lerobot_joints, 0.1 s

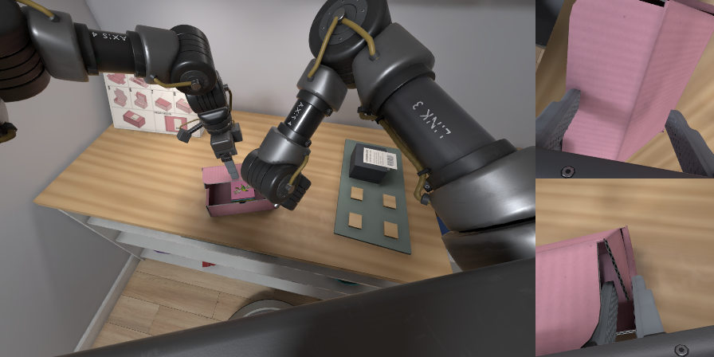R joints 105 -7 -133 126 -75 -44 49, 501 -99 137, 68 -1 -73, -1 -100 0, 16. L joints 109 4 -115 88 -59 25 86, 525 13 204, -8 -14 -99, 100 -2 -8, 85. Torso joints 760. Head -10 53. Camera 123 -13 647, 59 -10 -80, -17 -98 0
{"right_j1.pos": 105.5, "right_j2.pos": -6.9, "right_j3.pos": -133.0, "right_j4.pos": 126.3, "right_j5.pos": -75.4, "right_j6.pos": -44.4, "right_j7.pos": 48.7, "right_grip.pos": 15, "left_j1.pos": 109.0, "left_j2.pos": 3.8, "left_j3.pos": -114.9, "left_j4.pos": 88.1, "left_j5.pos": -58.7, "left_j6.pos": 24.8, "left_j7.pos": 86.2, "left_grip.pos": 78, "t1.pos": 759.9, "pan.pos": -10.0, "tilt.pos": 53.0}

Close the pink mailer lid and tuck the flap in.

{"right_j1.pos": 106.4, "right_j2.pos": -7.7, "right_j3.pos": -132.8, "right_j4.pos": 127.9, "right_j5.pos": -76.4, "right_j6.pos": -43.9, "right_j7.pos": 51.2, "right_grip.pos": 15, "left_j1.pos": 109.0, "left_j2.pos": 3.9, "left_j3.pos": -114.9, "left_j4.pos": 88.3, "left_j5.pos": -58.6, "left_j6.pos": 24.6, "left_j7.pos": 86.3, "left_grip.pos": 78, "t1.pos": 759.9, "pan.pos": -10.0, "tilt.pos": 53.0}
